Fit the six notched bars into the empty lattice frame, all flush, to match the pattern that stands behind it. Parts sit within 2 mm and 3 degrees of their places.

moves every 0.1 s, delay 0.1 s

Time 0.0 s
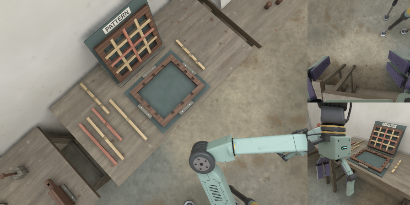C578 R639720252530595497426521436120e541703241

hold
B502497501
B507490504
B515480508
B521471511
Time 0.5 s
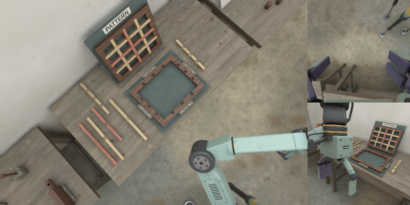C578 R638720255530595497427521436120e541703242

B524467512
B525466512
B523469511
B518476509
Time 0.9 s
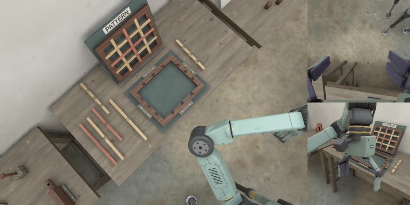C578 R638720273530595498429521433120e540703255

B511485506
hold
hold
hold
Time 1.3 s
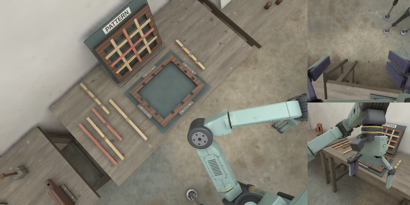C578 R637720280530595498430521432120e540703263

hold
hold
hold
R491502503499496500460
R480505506498491499460
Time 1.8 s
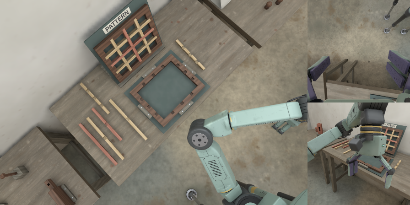C578 R637720279530595498430521432120e540703262

R469508509497486499460
R464509511496484499460
R461509513495482499460
R459510513495481498460
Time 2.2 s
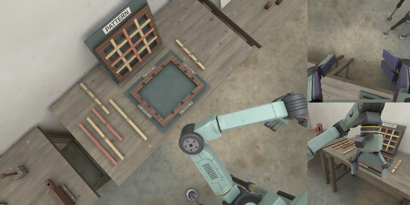C578 R626723283532595500443519420097e530706257

R458510512496481498460
R459510512496481499460
R459509512496481499468
R459509512497482499500
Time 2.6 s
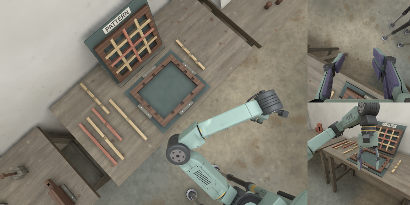C578 R608727288534594503468514406060e518711247

R457509512497482498500
R457509512497481498500
R457509511498481498500
R456510511498481498500
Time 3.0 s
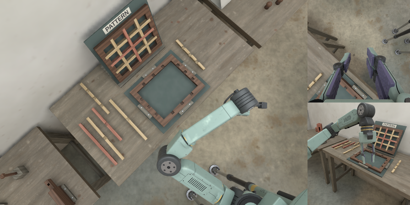C578 R591731294535593508495510401038e509715236

R456510511498481498500
R456509511498481499500
R455509510498481498500
R455509510499481498500
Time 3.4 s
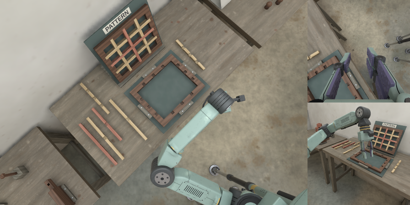C578 R573735298535592515522507403038e502719225

R455509510500481498500
R454509510500481498500
R454509509500481498500
R453509509501481498500
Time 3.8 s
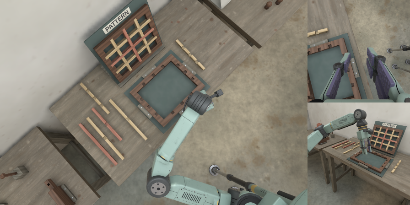C578 R554739303533591523548504412038e498722215

R453509509501481499500
R453509508501481499500
R452509508502481499500
R451509508503480498500
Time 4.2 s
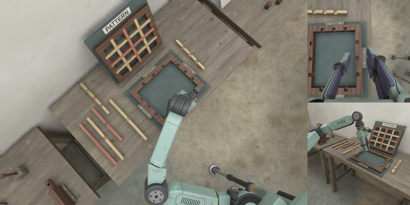C578 R534743307528590532570503429038e496725207

R452509508503481499500
R450510508503481499500
R452509507504482499500
R451510507505481500500e498510490
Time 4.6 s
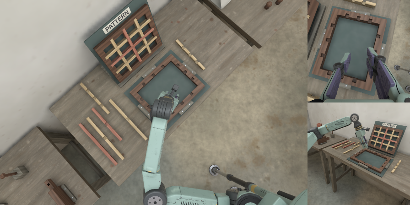C578 R513747311520588542587504451038e495728201

R450510507505481500500
R451510507505481500500
R450510506505481500500
R450510505506481501500
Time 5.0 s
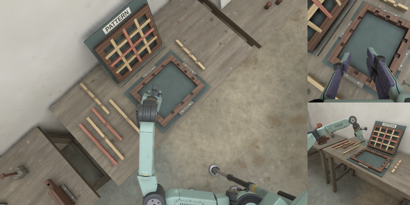C578 R492751314508585552597505477038e495731198

R450510505507481501500
R449511505507481501500
R450511505507482501500
R450511504507482502500
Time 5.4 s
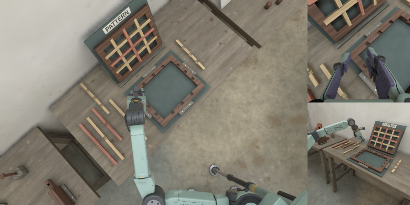C578 R471755316493580559600505504038e494734196

R450511503508483502500
R449511503508483503500
R449512503509482503500
R451511503509482503500
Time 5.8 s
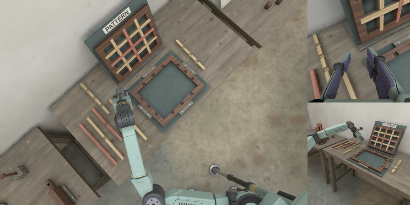C578 R449760317476574563595506530038e494738197

R450512502509482503500
R451512502509483504500
R451512501510484504500
R454510501509485504500
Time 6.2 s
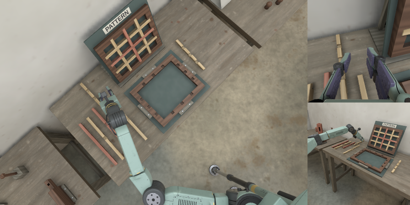C578 R428765318457564564585504553038e495742200

R463508500507487504500
R473507501506490503500
R487503501504495502500
R496500501
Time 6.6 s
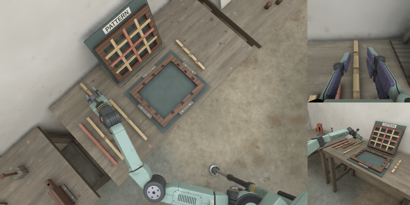C578 R412769318444556561574500568038e496745206

hold
hold
R499509501500499500490
R497517502
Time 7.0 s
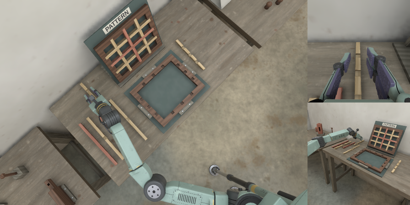C578 R411769319442554561573500569038e496746206

R497523502
R498522501
R500519500
R500514500
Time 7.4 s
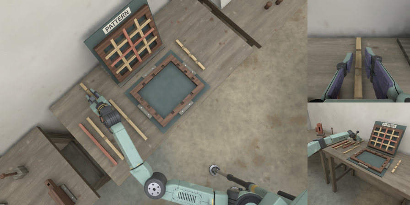C578 R410778319442554560572500569028e497750208

R500508500
hold
hold
R500499500499500500472
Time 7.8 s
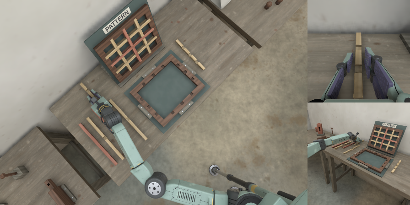C578 R410782319442554561572500569028e498752208

hold
hold
hold
hold
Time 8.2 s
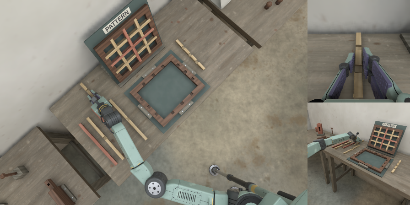C578 R410781319442555560572500569016e498751208

hold
hold
hold
hold
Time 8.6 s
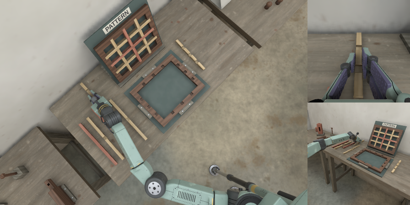C578 R410781319442555560572500569015e498751208

hold
R500488500
R503476499
R516470494
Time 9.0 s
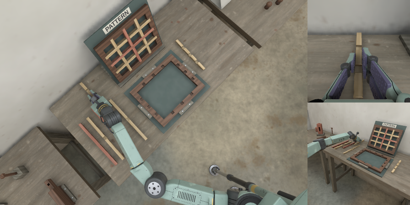C578 R410778319442555560572500569015e497751208

R532474489
R543483486
R548491485
R552497484
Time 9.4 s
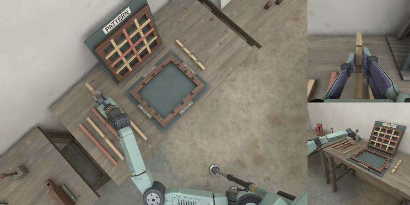C578 R424769314441554560572501570015e496749197

R553500485
R553501490500500499500
R554502496
R553501502
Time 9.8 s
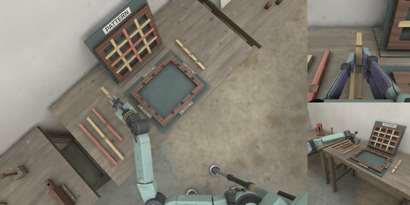C578 R446768309441554560572500570015e496753185

R555501507
R553501513
R552502517
R551501521e499501527
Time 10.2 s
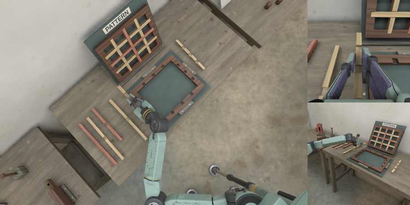C578 R468768312441554560572500570015e497757186

R551501524e499498532
R547500525e501497537
R547500527500500500500e503497540
R547500529
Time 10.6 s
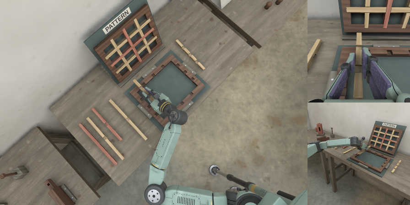C578 R489769321442555560572500570015e497756199

R546500530
R545501529e510494544
R546502529e510482544
R544503528e510472542
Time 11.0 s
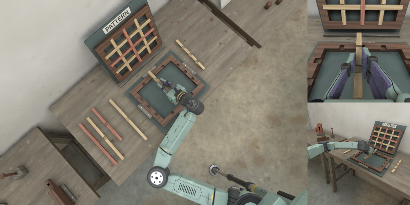C578 R508769333441555560571500570015e501755217

R542505527e512472540
R532510521e511479530
R520512513e508485519
R510509506e503490508
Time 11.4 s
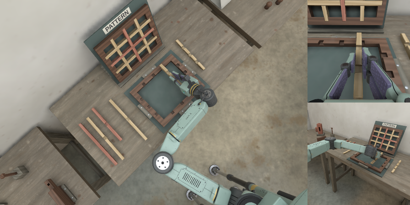C578 R524772343441554560571500570015e505745233

hold
hold
hold
hold
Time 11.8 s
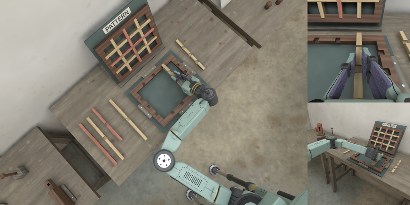C578 R525773344442555560572500570015e506742235

hold
R499500501503499498500
R499500501505498495500
R499502501507499494500
R499505499508500494500
R500505498506500495500
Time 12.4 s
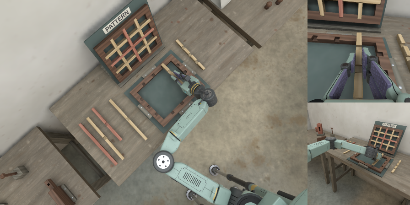C578 R525774344444554562570492571015e506745234

R502504498503500496500
R501504499501500497500
R500505500
R500506501
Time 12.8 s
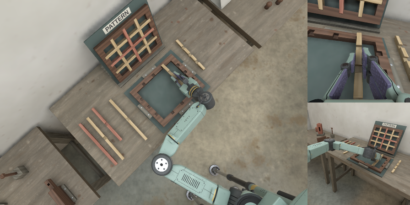C578 R525776344447554566569483570015e505749230

R499505501
R498503501
R497502498
R497503498499500501500
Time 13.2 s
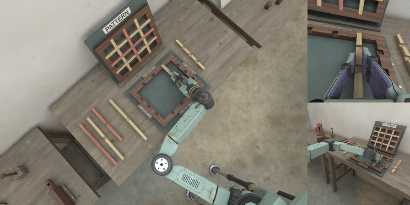C578 R525777344447554566570483570015e505750230

R500503500496500504500
R501503502492500508500
R502503502492500508500
R501504501494500506500
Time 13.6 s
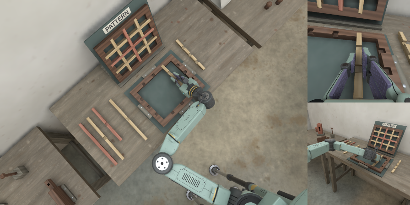C578 R525778344444554563570491570015e506748233

R500504500
R500502500499500501500
hold
hold
R500501500500500500510
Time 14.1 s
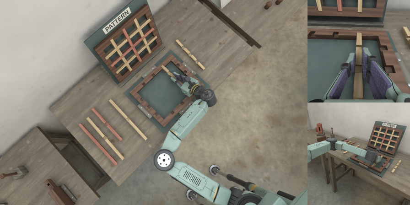C578 R525779344441555560571498571015e507746235

R500501500500500500508
hold
hold
R501494500500500500505
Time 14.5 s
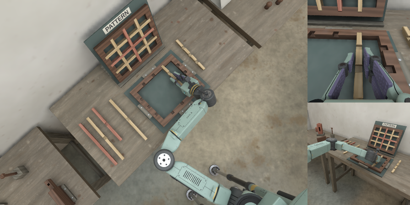C578 R525780344441555560571498571023e507746235

R501483500
R504473507499500500515
R510469520499501500500
R516475533498502499500
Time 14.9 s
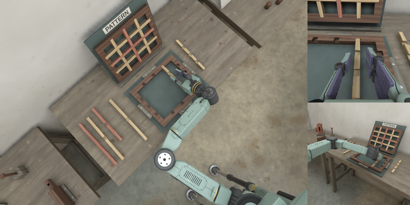C578 R526772346442555560571499571038e507743236

R521484541498503499500
R524492546499503499500
R525498547499503499500
R524501547499502499500
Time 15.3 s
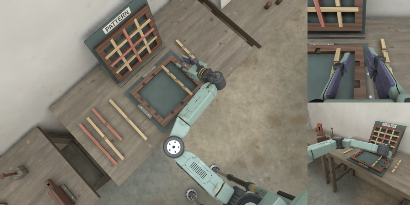C578 R535766364444558560573500568038e517738250

R523502545499503499500
R520505538499503499500
R515508529
R509508518
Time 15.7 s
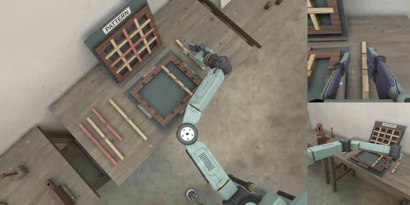C578 R544767381447560560575500566038e532737264

hold
hold
hold
hold
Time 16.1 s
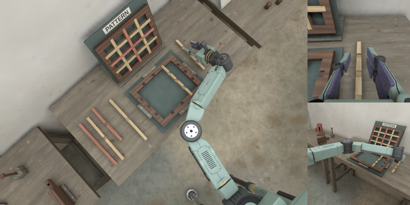C578 R546769384447560560576500566038e536738267

R500509500500501500490
R500518500
R500524500
R500524500
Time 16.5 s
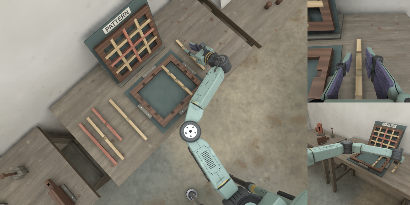C578 R546774384448560561576500565028e536740267

R500520500
R500514500
R501509500
R500503500
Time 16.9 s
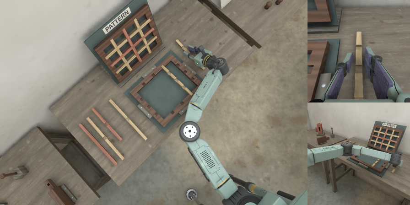C578 R546781384448560561576500565028e536744266

hold
R500499499500500500472
hold
R500500500
hold
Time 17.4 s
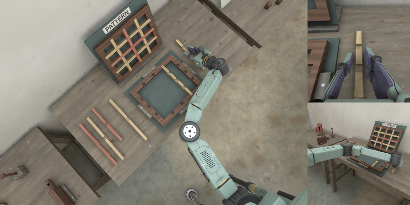C578 R546781384448560561576500565024e536745266

hold
hold
hold
hold
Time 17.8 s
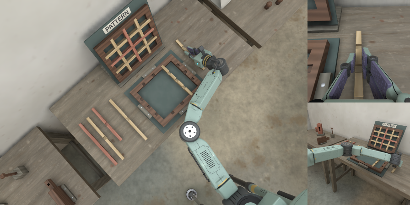C578 R546781384448560561576500565015e536745266

hold
hold
R500488500
R498476498
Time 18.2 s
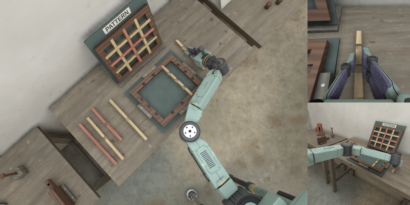C578 R546781384448560561576500565015e536745266

R489470486e484482491
R480474472500499499500
R472482461500498499500
R469491457499498500500
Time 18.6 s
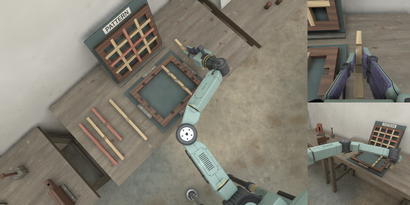C578 R542771378448560561576500565015e529739262

R468497457
R468499456499498500500
R468500455
R468500456
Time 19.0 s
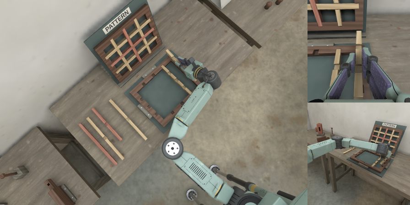C578 R529768360447560560575500566015e514739247

R467501455500498500500
R467501454
R468502455499498500500
R468503455
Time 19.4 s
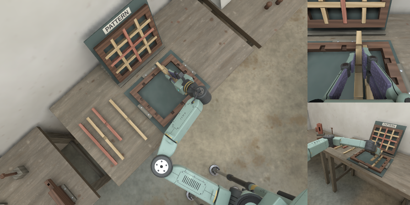C578 R515768342446560559574500568015e502740228

R469504457499498500500e486503451
R470506459e489502452
R477510469e494504464
R486513480500499499500e497508475
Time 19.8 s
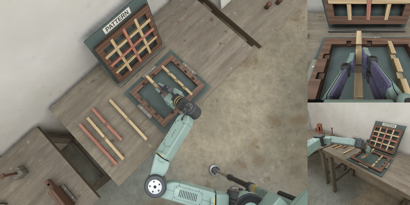C578 R502770324444560558572500569015e496742208

R493509491
hold
hold
hold
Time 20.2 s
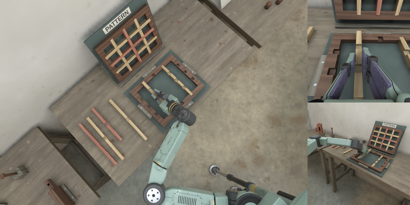C578 R498773318445560557572500570015e495744201

R500500499502500499500
R500502499505500497500
R499503499508500495500
R499503499509500494500
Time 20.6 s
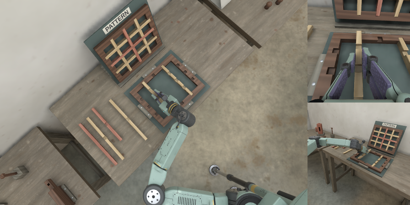C578 R498774318446559560572495570015e495746199

R500503499507500494500
R501504498504500495500
R501504499502500496500
R501505500
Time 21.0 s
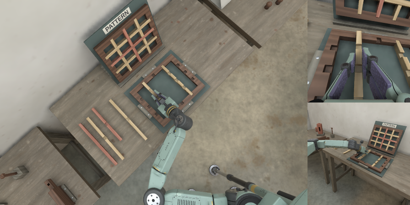C578 R498775317451558565570483569015e496751194

R501506500
R500505501
R499503501
R498502499
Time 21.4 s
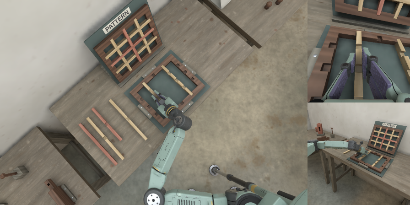C578 R498777318452559565570482569015e496753194

R497502497499500501500
R499503498496500503500
R501503501493500506500
R502503502492500508500
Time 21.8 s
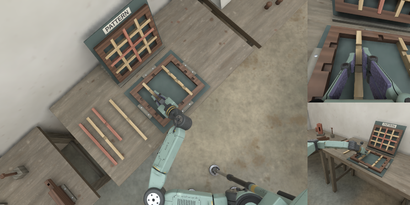C578 R498778318450559563571486569015e496753194

R501504501494500507500
R501504500496500504500
R500503500498500502500
hold
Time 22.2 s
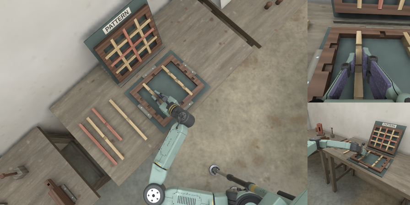C578 R498780318445559559571497570015e496749199

hold
R500501500500500500510
R500501500500500500508
hold
